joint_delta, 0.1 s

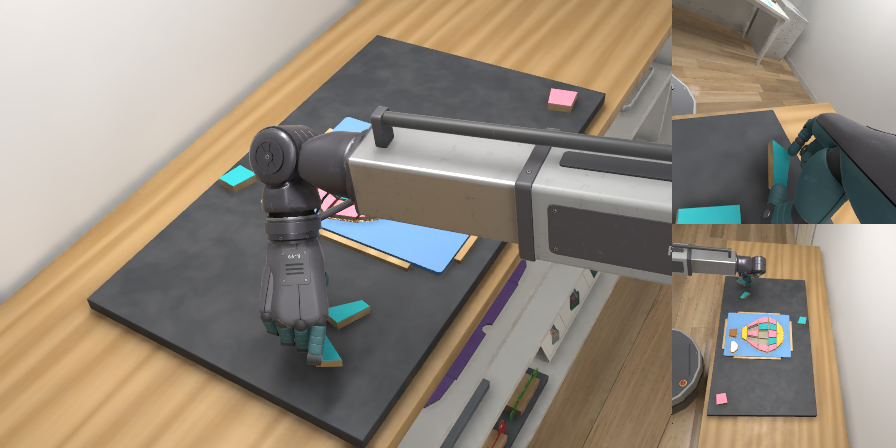R joints 3 83 163 33 -100 -117, 627 58 52, 0 0 -100, -41 91 0, 16, tips 17 23 105, 16 77 105, 7 32 75, -8 29 68, -16 30 59. Torso joints 680. Base. Camera 290 603 830, 35 -65 -68, -91 -40 -8

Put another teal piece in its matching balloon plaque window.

R501500500500501501485t500504499i500495499m500499497r500499497l500500499 B500500500
